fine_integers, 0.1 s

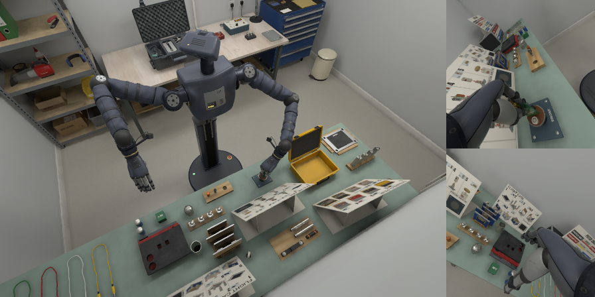R 372 -482 1226, 0 0 -100, 100 0 0, 96, tips 15 -12 123, 21 106 124, 4 106 125, -13 107 122, -28 104 102. L 476 139 918, 0 -7 -100, -19 98 -6, 0, tips 15 -40 124, 24 -49 125, 6 -53 124, -10 -43 56, -22 -42 51. Base. Camera 972 -372 2153, -51 24 -82, 46 89 -3
37209,-48227,122563,22205,22219,48,9600,1493,-1202,12307,2112,10564,12424,394,10632,12533,-1255,10668,12163,-2816,10435,10223,47570,13859,91758,3052,-31178,1026,0,1479,-3985,12388,2433,-4926,12542,612,-5307,12431,-1007,-4334,5571,-2198,-4199,5118,0,0,0

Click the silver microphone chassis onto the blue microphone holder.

37519,-48174,122481,22214,22233,13,9600,1492,-1200,12307,2112,10562,12425,393,10631,12533,-1256,10666,12164,-2816,10434,10224,47494,14078,90445,3023,-31108,904,0,2077,-7988,9988,1617,-2737,11374,497,-3496,11314,-1038,-4279,5586,-2149,-4150,5157,1,0,-1
